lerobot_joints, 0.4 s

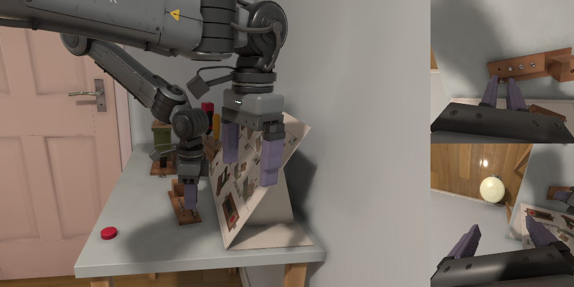R joints -31 2 -3 120 6 -89 -2, 253 -240 239, 0 0 -100, 0 100 0, 94. L joints 5 4 -55 62 -13 -61 33, 264 1 49, 0 0 -100, 55 84 0, 22. Torso joints 731. Base. Camera -11 -576 414, 49 82 -31, 86 -51 2
{"right_j1.pos": -30.9, "right_j2.pos": 1.7, "right_j3.pos": -3.0, "right_j4.pos": 119.8, "right_j5.pos": 5.5, "right_j6.pos": -88.9, "right_j7.pos": -2.1, "right_grip.pos": 100, "left_j1.pos": 4.8, "left_j2.pos": 4.1, "left_j3.pos": -54.7, "left_j4.pos": 62.2, "left_j5.pos": -13.4, "left_j6.pos": -60.9, "left_j7.pos": 33.0, "left_grip.pos": 23, "t1.pos": 730.5, "forward.pos": 0.0, "left.pos": 0.0, "turn_left.pos": 0.0}

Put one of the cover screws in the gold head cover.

{"right_j1.pos": -30.9, "right_j2.pos": 1.7, "right_j3.pos": -3.0, "right_j4.pos": 119.8, "right_j5.pos": 5.5, "right_j6.pos": -88.9, "right_j7.pos": -2.1, "right_grip.pos": 100, "left_j1.pos": 6.3, "left_j2.pos": 2.3, "left_j3.pos": -55.4, "left_j4.pos": 56.0, "left_j5.pos": -12.3, "left_j6.pos": -57.0, "left_j7.pos": 32.2, "left_grip.pos": 23, "t1.pos": 730.6, "forward.pos": -0.1, "left.pos": 0.0, "turn_left.pos": 0.0}
